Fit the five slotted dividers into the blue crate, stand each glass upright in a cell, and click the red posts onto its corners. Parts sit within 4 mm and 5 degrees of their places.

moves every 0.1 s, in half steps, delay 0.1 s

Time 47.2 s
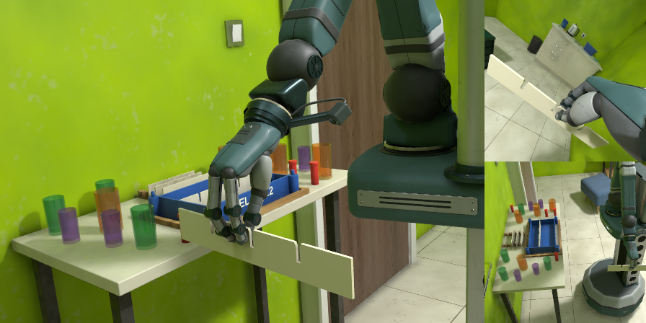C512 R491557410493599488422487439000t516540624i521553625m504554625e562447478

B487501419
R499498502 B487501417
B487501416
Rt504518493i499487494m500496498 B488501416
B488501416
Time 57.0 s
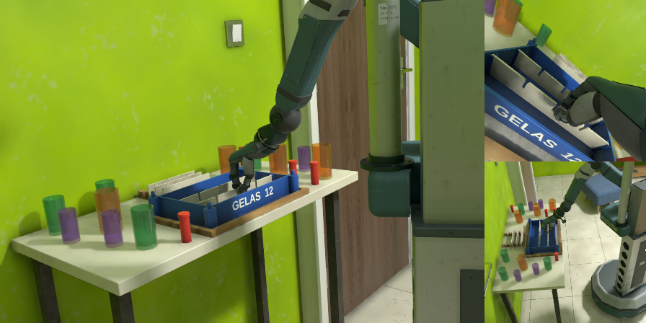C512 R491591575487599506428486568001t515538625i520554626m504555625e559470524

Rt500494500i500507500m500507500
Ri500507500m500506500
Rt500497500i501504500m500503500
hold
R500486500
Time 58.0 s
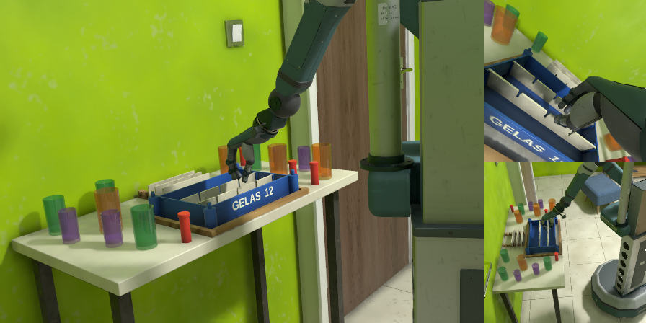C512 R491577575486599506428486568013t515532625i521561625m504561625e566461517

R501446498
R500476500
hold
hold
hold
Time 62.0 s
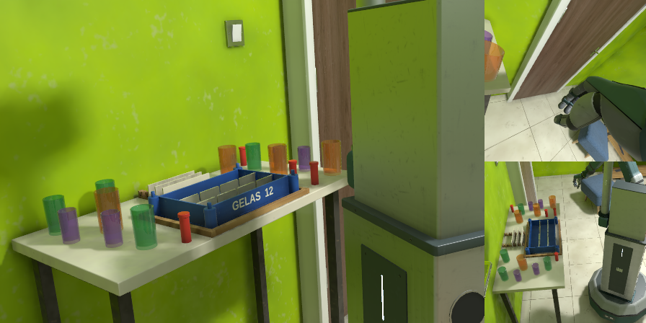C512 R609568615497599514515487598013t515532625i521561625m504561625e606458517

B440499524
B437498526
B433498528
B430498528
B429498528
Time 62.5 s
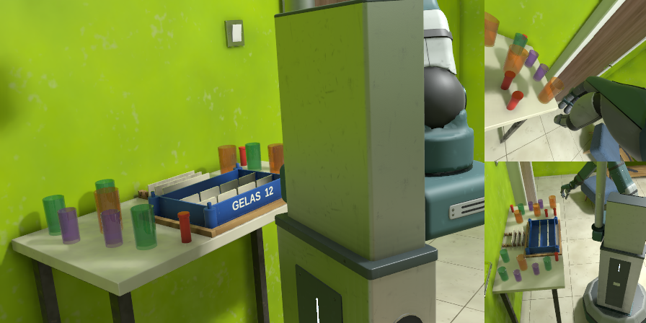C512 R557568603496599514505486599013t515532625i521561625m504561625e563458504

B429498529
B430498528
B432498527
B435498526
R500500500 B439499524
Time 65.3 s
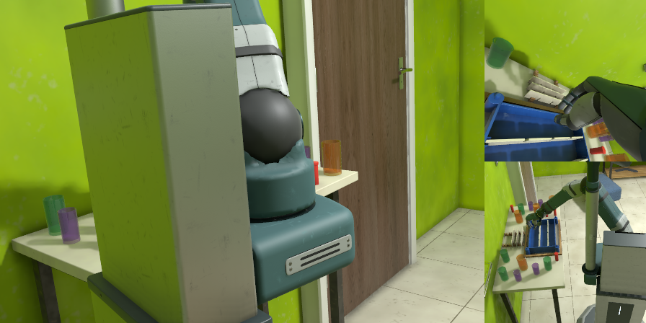C512 R461565579505599514466488593012t515533625i521560625m504560625e489463477

R460500564507472480500
R460500564505472478500
R461500562505472478500
R461500560507472480500
R463502558507474480500
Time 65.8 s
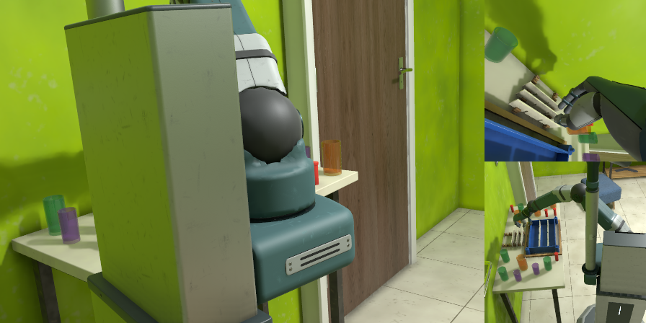C512 R451565598522595523439495579012t515533625i521560625m504560625e482478491

R469506550507474480500
R472514542507474480500
R474536540505480486500
R476558539504488492500
R483568527
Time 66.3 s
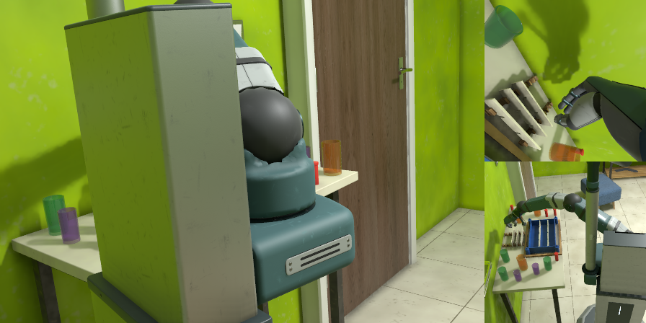C512 R443570611531589533423503564012t515533625i521560625m504560625e477496500

R493562510
R498534502
R500510500
hold
hold
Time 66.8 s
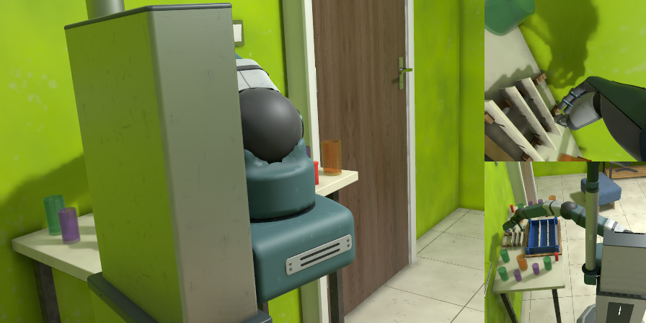C512 R441580614531589534422503563012t515533625i521560625m504560625e476502502

hold
R500518500
R500536500500498498500
R500540500
R500532500
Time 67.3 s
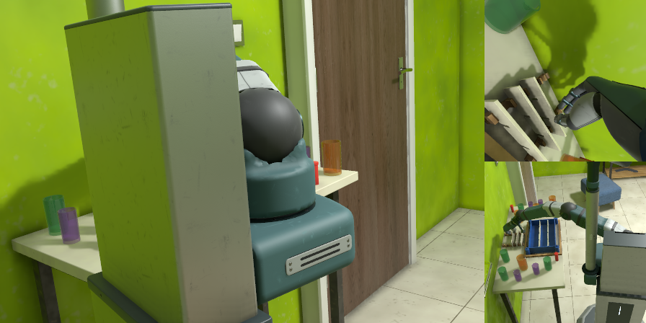C512 R441585614532589534422504562012t515533625i521560625m504560625e476506503

R500528498
R500522498
R500514500
hold
hold
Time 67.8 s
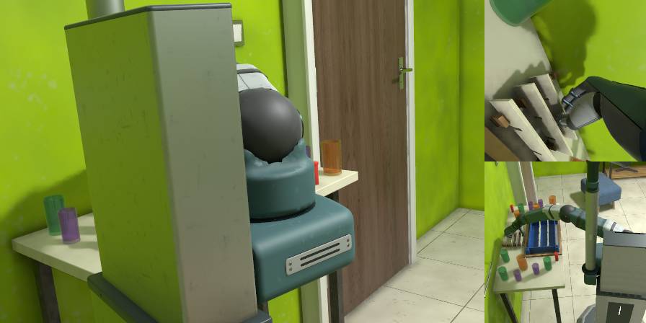C512 R441591614532589534422504562012t515533625i521560625m504560625e476509503

Rt500506499i500495500m500496500
hold
Rt500506500i500495500m500495500
Rt500504500i500494500m500495500
Rt500499500i500499500m500495500
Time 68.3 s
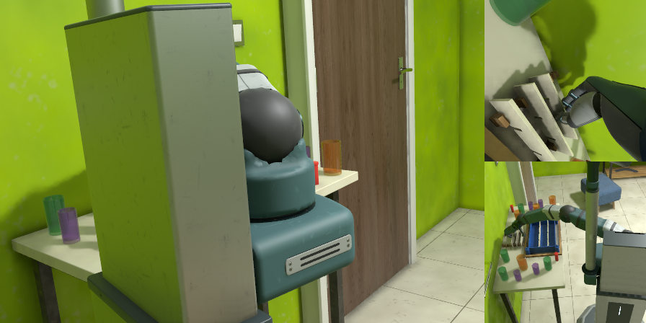C512 R441591614532589534422504562002t515538625i521555626m504555625e476509503

Rt500501499i500498499m500497500
Rt501506498i500496498m500500499
Rt501511497i500494498m500500499
Rt501512497
Rt501510497i499494498m500498499
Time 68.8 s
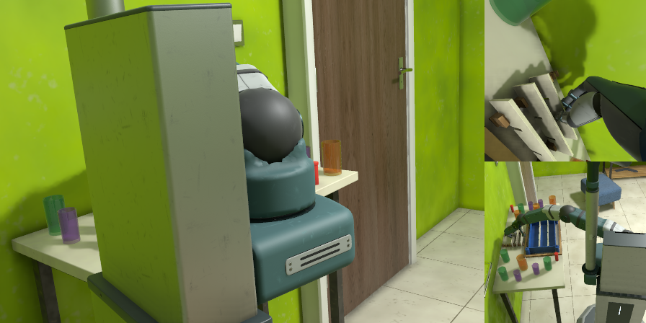C512 R441591614532589534422504562000t515540624i522554626m504555625e476509503

Ri499493497
hold
hold
R500478498
R500456498
R500440500
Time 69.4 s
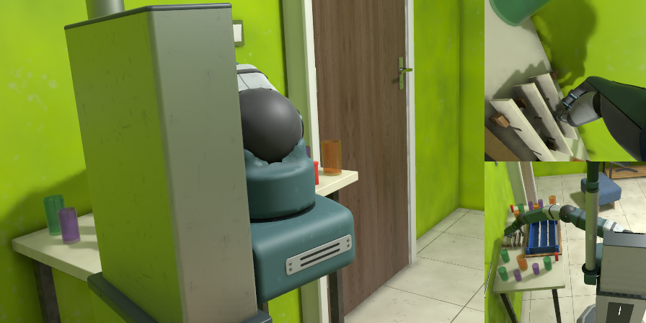C512 R441588614532588534422504562000t515540624i522554625m504555625e476506503

R500430500
R498416500
R498404500
R500412500
R500432500
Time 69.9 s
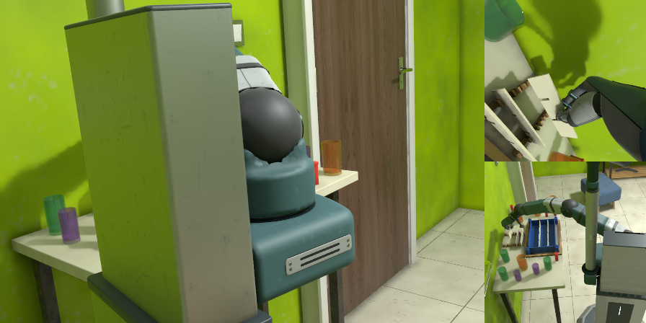C512 R441566614531588535422504562000t515540624i522554625m504555625e477496499

R500462502
hold
Rm501496498
hold
hold
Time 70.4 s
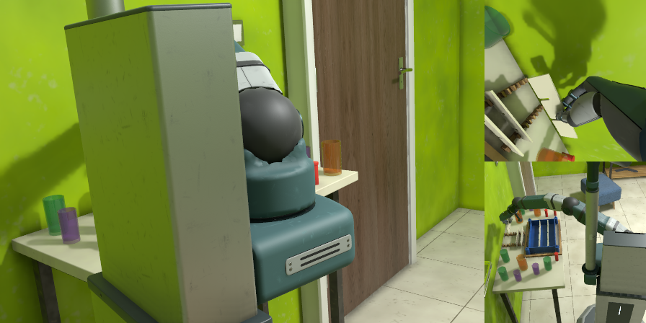C512 R441560614531589534422504562000t515540624i522554625m504555625e477495499

hold
B500500495
B500500485
B500500473
R504500500 B500500462
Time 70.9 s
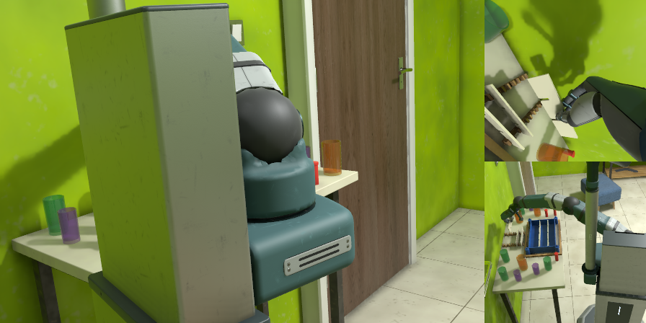C512 R446560616533589533424504564000t515540624i522554625m504555625e478495499

B500500453
R502498500 B500500445
R502498500 B500500438
B500500431
B500500426
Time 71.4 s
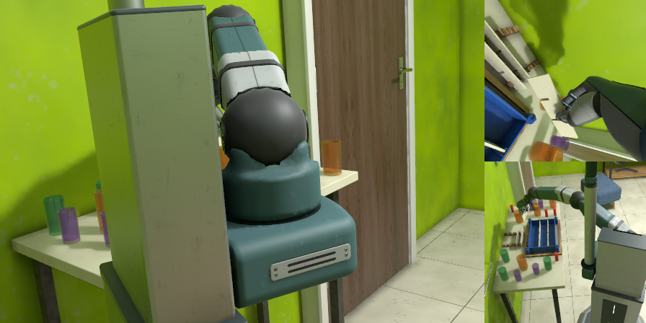C512 R493560620539588525440504580000t515540624i522554625m504555625e499495499

R502500499 B500500422
B500500420
B500500420
B500500421
R501498497 B500500423
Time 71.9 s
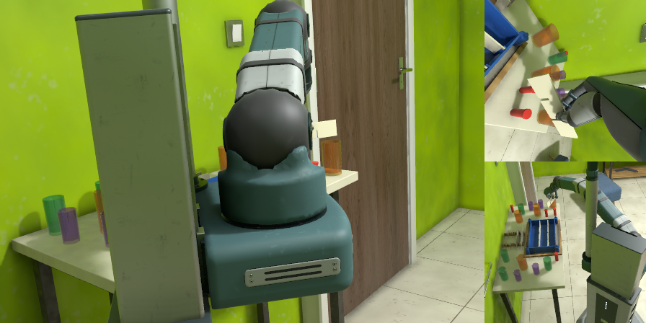C512 R553560611545588512466504594000t515540624i522554625m504555625e523495493

B500500426
B500500432
B500500439
R499498501 B500500447
B500500455
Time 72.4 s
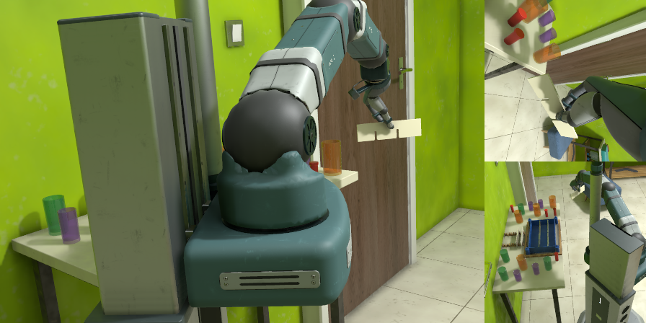C512 R598560589547588501490504599000t515540624i522554625m504555625e540495483

R497500500 B500500466
B500500476
B500500487
R499500502
B503500503
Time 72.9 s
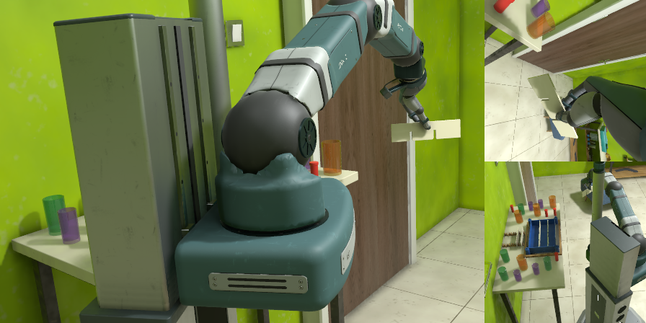C512 R611560580546589498498504600000t515540624i522554625m504555625e545495479

B507500508
R501498498 B512500513
B516500517
B520500522
R500500500 B524500526
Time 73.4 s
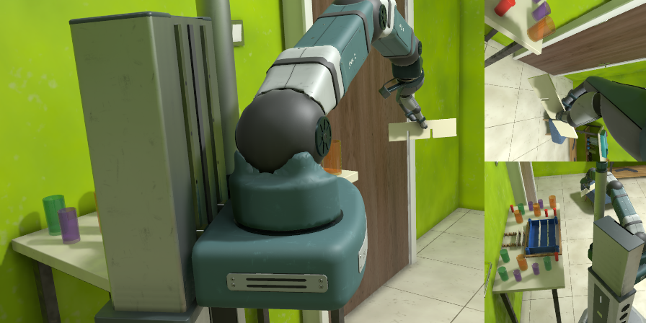C512 R609560585546589500493504600000t515540624i522554625m504555625e549495480

B528501529
R500500500 B532501533
B535501536
B539501539
R499500499 B542502544
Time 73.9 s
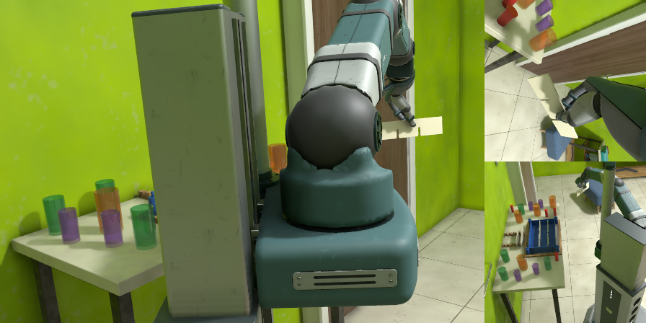C512 R605560594546589505482504598000t515540624i522554625m504555625e556495483

B546502548
R498500501 B549502550
B552503553
R500500500 B555503557
B558503559
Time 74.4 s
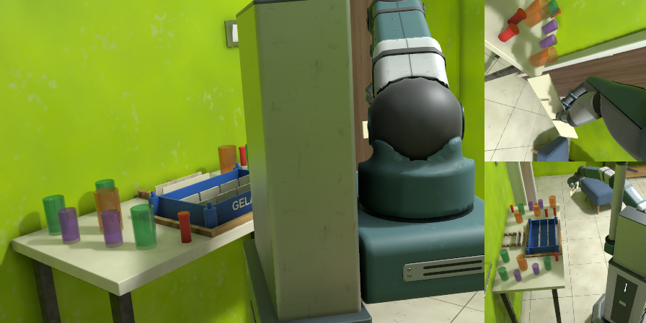C512 R593560610544589515461504592000t515540624i522554625m504555625e570495491

B561503561
R500500500 B563504564
B565504567
B567505568
B570505570
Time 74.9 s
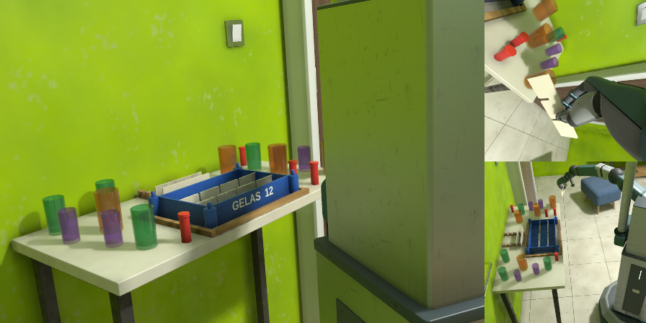C512 R577560625539589525440504580000t515540624i522554625m504555625e583495504

B572505571
B572505572
Rt502509497i499494498 B573505575
B575506576
R500500500 B576506577
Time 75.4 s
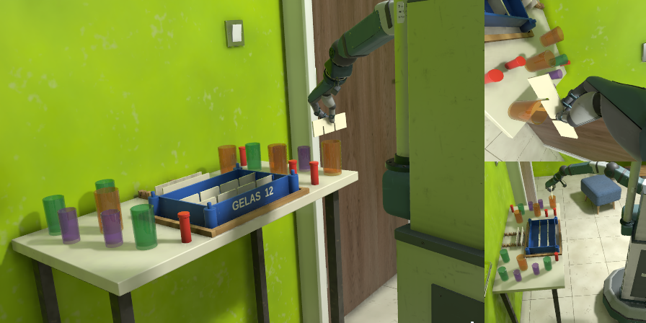C512 R554560636530589535420504560000t515540624i521555626m504554625e594495522

B576506576
B576506576
B576506577
B576506576
B576506576
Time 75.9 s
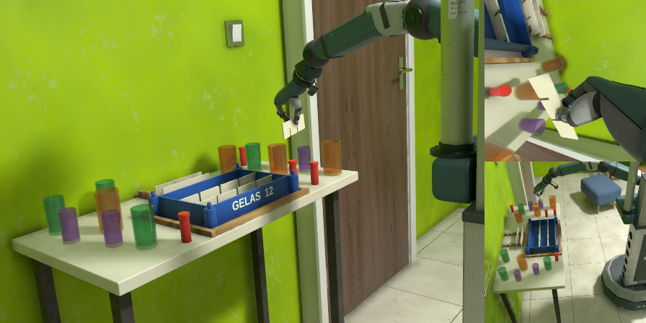C512 R528560641519589542406504534000t515540624i521555626m504554625e599495543

B575506576
B575506575
B574506573
B572506572
B570506570
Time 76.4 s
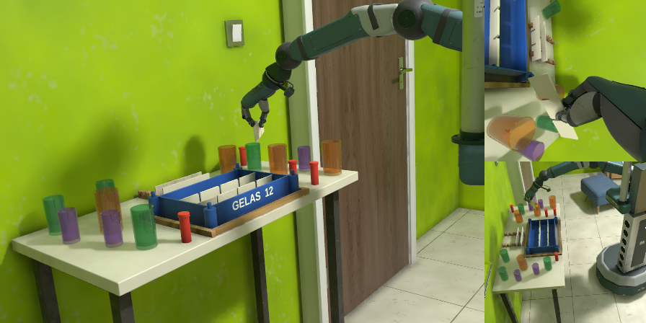C512 R502560638506589546400504505000t515540624i521555626m504554625e598495565

B569505568
B568505565
B565505563
R498500499 B563504561
B560504557
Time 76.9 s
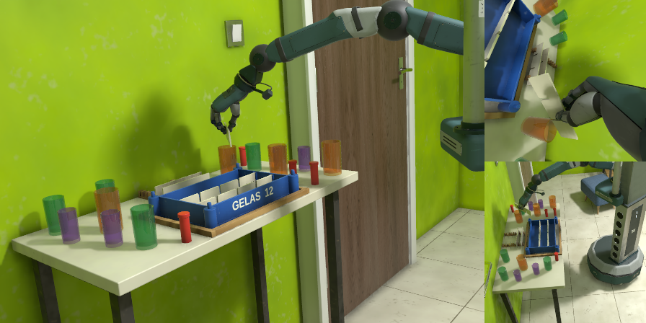C512 R480560629494589546402504479000t515540624i521555626m504554625e592495583

B558504555
B555503552
B552503547
B549502545
Rt500508497m500496498 B546502542
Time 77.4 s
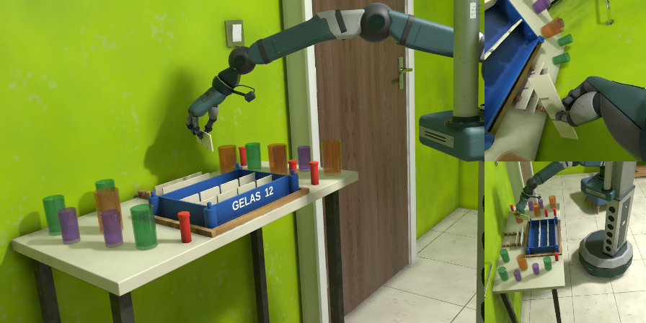C512 R464560618484589544409504459000t515540624i521555626m504554625e584495597

R501500502 B543502539
B539501536
B535501531
B532501529
B528501526
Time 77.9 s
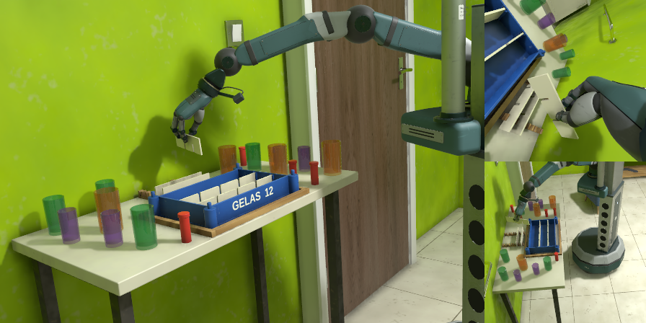C512 R455560608478589541416504446000t515539624i521554625m504554625e576495605

B524500520
B520500516
R501498502 B517500514
B513500512
B508500508
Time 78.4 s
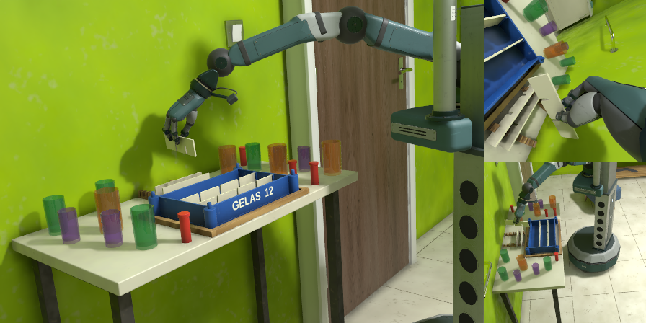C512 R451560605475589539419504441000t515539624i521554625m504554625e572495610

B504500505
hold
hold
B500500500
hold
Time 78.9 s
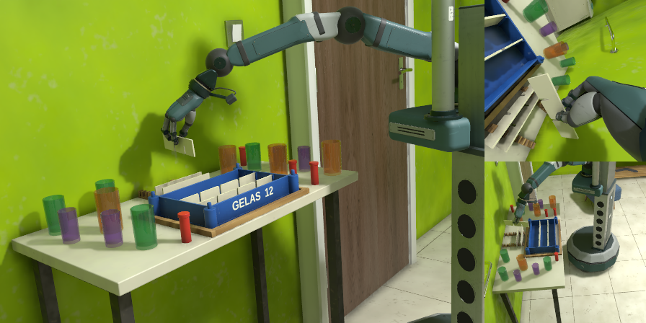C512 R451560605475589539420504441000t515539624i521554625m504554625e572495610

hold
hold
hold
hold
R516484478499498503500
R535472453499494504500
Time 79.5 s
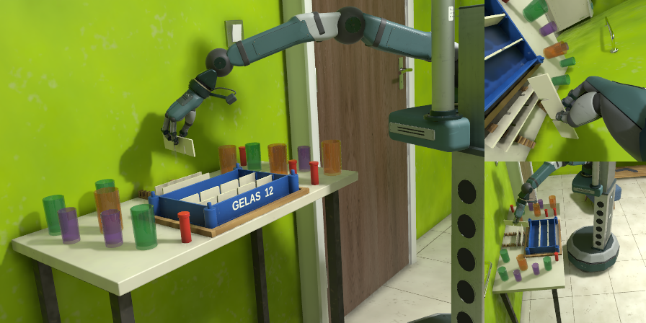C512 R452559604475589539420503440000t515539624i521554625m504554625e573492610

R550476429498490507500
R559492415497488505500
R561500410497488505500
R563500410496488506500
R565498409496488508500
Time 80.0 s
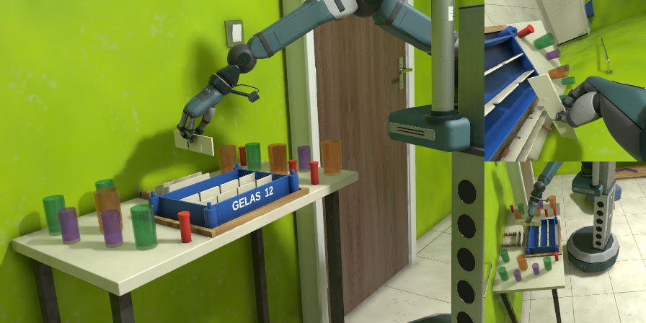C512 R467556582465588534427497432000t515539624i521554625m504554625e584476603

R563500410496486508500
R563506410496486508500
R560518413494486506500
R550544427495488504500
R536570444498490501500
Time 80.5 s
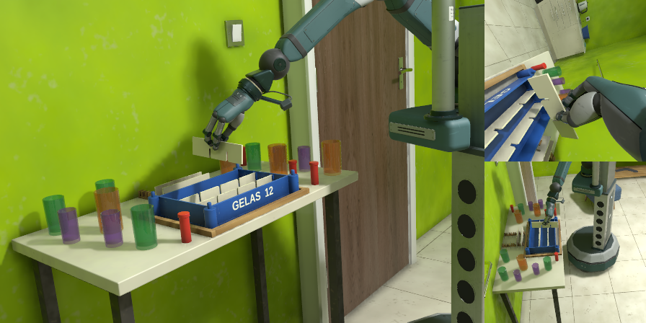C512 R482561560456586525436489424000t515539624i521554625m504554625e592470595

R521576468
R508566487
R504538494
hold
R502500499
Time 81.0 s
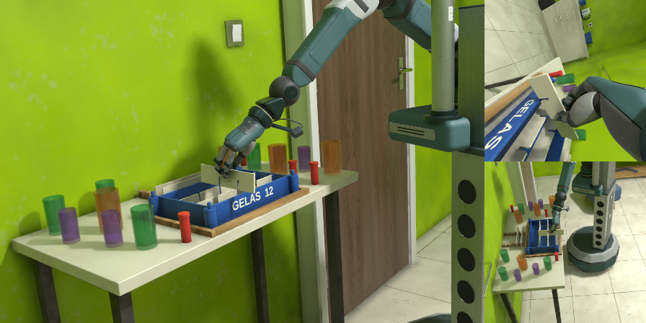C512 R485574556455586524438490422000t515539624i521554625m504554625e588475592

hold
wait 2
R500504500
R501512502501500502500
R501516502
R500516500
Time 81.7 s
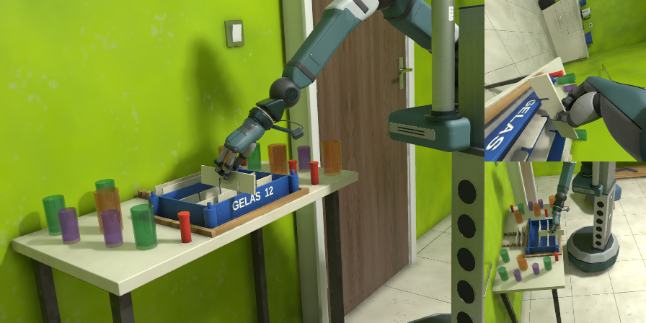C512 R485576556455586524438489422000t515539624i521554625m504554625e587476592

R500514500
R500512500
R502508499
R504504499498500501500
R504504499
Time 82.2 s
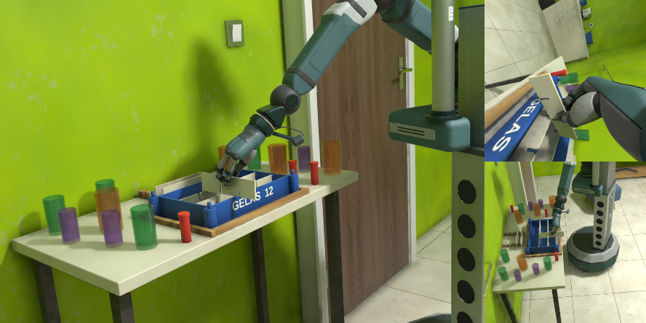C512 R485579556455586524438489422000t515539624i521554625m504554625e586477591

R501506497501500497500
R497510499503500495500
R497514499502500493500
R498518501504500492500
R496518501504500492500t503509498i500495499
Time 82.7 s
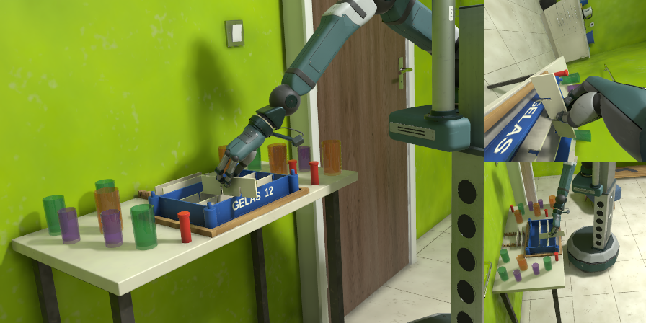C512 R485580555457587524438491422000t513540624i521554625m504554625e586478591

R498516501502500493500
hold
hold
hold
R500488500
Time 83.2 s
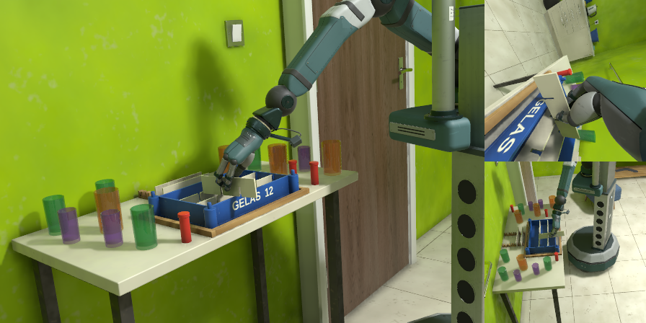C512 R485582555460588526438494422000t513539624i521554626m504554625e585480591

R500468500t504509497i499495498
R500456500
R501458502
R500474500
hold
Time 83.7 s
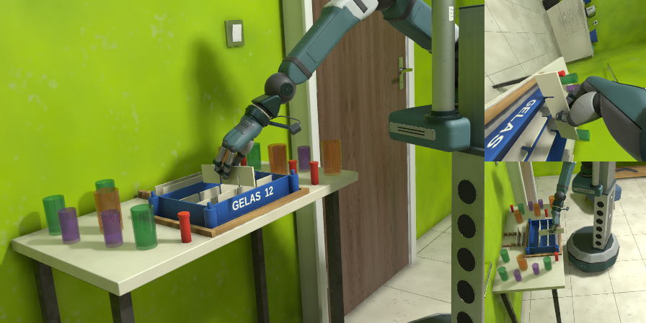C512 R485573555460588526438495422000t515540624i521554626m504554625e588475592

hold
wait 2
R497506499504498494500
R495512497511494488500
R493516498514492485500
R493518498514492485500
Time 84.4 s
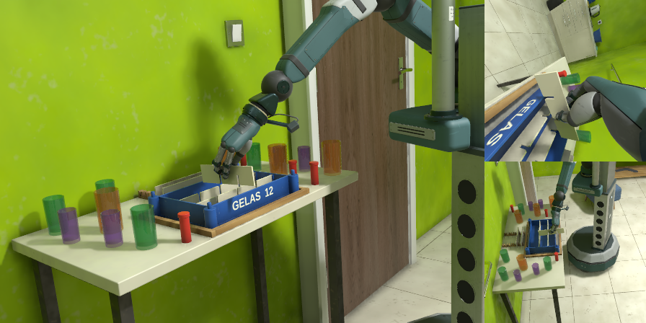C512 R484575555465589529440502420000t515540624i521554626m504554625e586478591

R495516497508494491500
R499518498503498497500
R502514499
R500510500
R499506503
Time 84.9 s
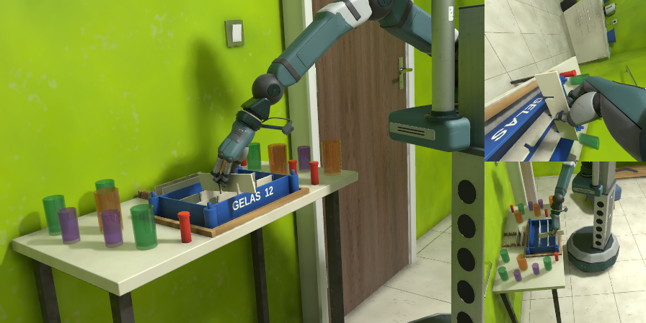C512 R483579555469589533443510419000t515540624i521555626m504554625e583482590

R497504503
R499504503
R503506501499500503500
R504510501497500505500
R504510501496500508500i500493497m500498499
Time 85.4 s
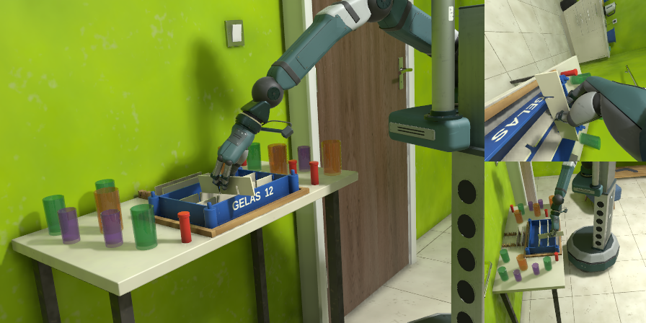C512 R483581555468589532443509419000t515540624i521555626m504554625e583482590

R504512501496500508500
R503516501498500507500
R503514501
R503512501
R502508499500500500500
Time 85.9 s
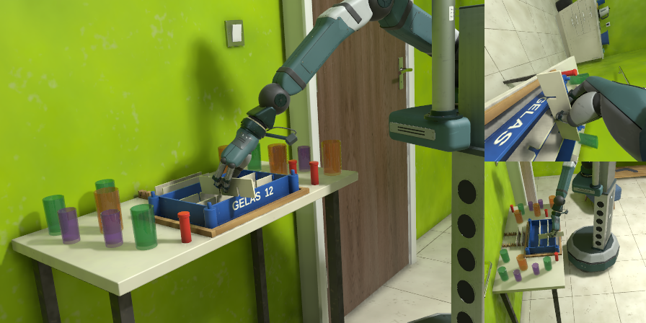C512 R483582555463588530442504419000t515539624i522554625m504554624e583482590

hold
hold
R503490501
R503470501
R500456500i499495498
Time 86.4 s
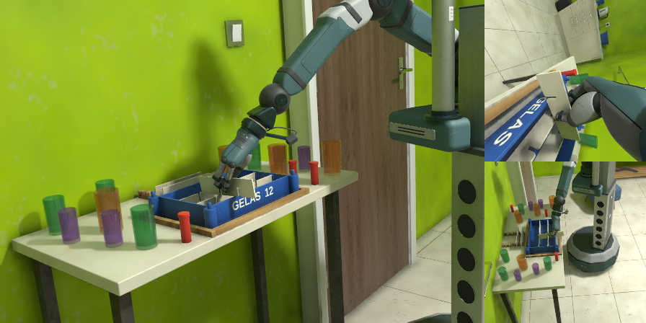C512 R484581555463588530442504419000t515539624i522554625m504554625e584480591

R500458500
R500476500
hold
R500498500
hold
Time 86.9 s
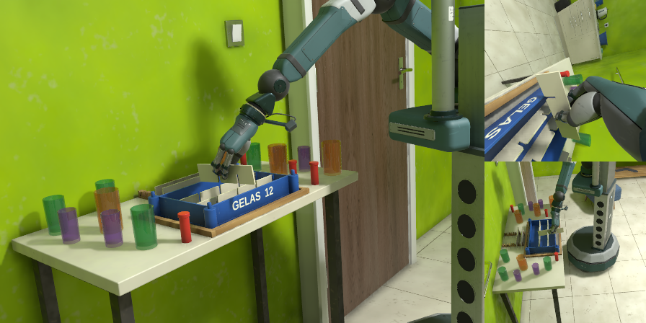C512 R483574555463588530442504418000t515539624i521554625m504554625e586477591

hold
hold
R505514503497500509500
R508528504496498518500
R506528504496498514500
R503520501
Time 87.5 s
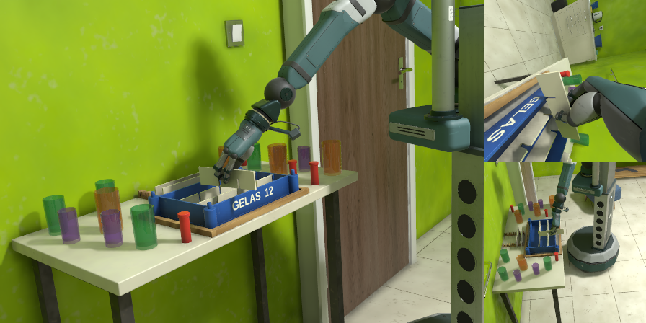C512 R484578556456585528443497418000t515539624i521554625m504554625e586477591

R500514500
R502512499
R502508499
R504504499499500503500
R504504499498500501500
